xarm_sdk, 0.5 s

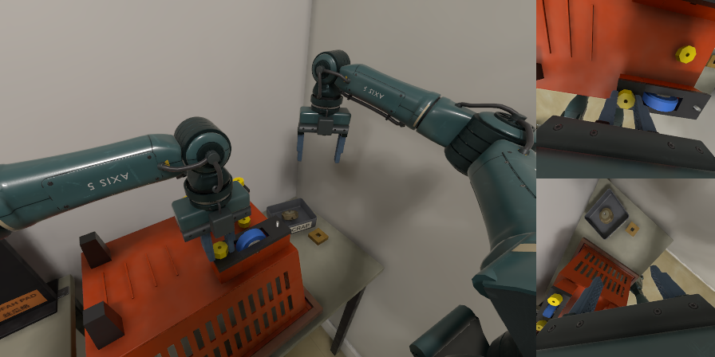R 517 -401 368, 0 1 -100, -54 -84 0, 83. L 397 -95 315, 0 0 -100, 7 -100 0, 27. Base. Camera 107 -41 664, 73 -38 -57, -46 -89 0
right.set_servo_cartesian([516.5, -400.5, 367.7, -179.8, 0.3, -32.9])
right.set_gripper_position(642)
left.set_servo_cartesian([397.1, -94.6, 315.1, -179.8, 0.0, 4.2])
left.set_gripper_position(206)
base.move(0.0, 0.0, 0.0)

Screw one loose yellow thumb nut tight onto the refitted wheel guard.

right.set_servo_cartesian([516.9, -400.3, 367.5, -179.8, 0.3, -32.9])
left.set_servo_cartesian([397.1, -94.7, 315.1, -179.8, 0.0, 8.0])
left.set_gripper_position(176)
base.move(-0.1, -0.1, 0.0)
